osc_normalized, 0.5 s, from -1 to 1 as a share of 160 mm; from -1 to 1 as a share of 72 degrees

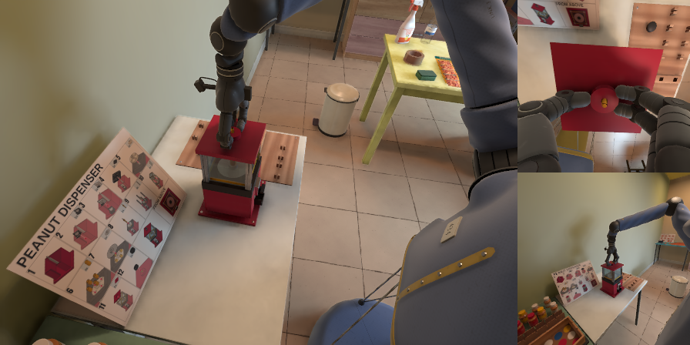R 718 -57 278, -1 -1 -100, 27 -96 1, 35, tips 0 -31 159, 15 26 160, -15 27 160. Base. Camera 402 451 788, 28 -61 -74, -89 -46 5

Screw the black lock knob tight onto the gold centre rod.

[0.201, -0.115, 0.207, 0.002, -0.001, -0.042, 0.37, 0.000, -0.026, 0.002, 0.000, 0.043, 0.003, 0.000, 0.047, 0.003, 0.000, 0.000, 0.000]
